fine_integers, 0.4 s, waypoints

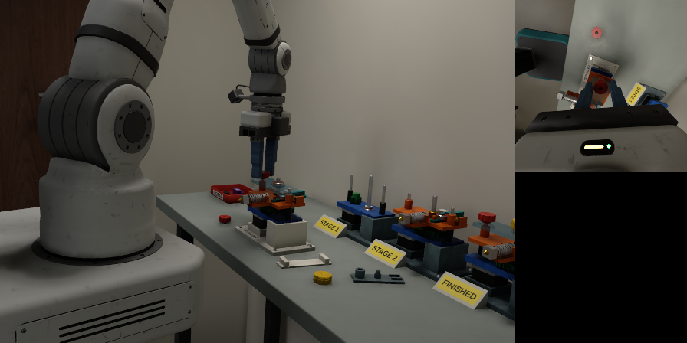R 482 165 129, -1 -1 -100, 97 23 -1, 32. Base. Camera -233 -660 349, 63 75 -20, 77 -64 5
48209,16467,12860,-19446,-24619,162,3199,0,0,0

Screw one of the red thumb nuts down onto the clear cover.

48144,16440,12883,-11961,-28955,108,74,-1,0,0
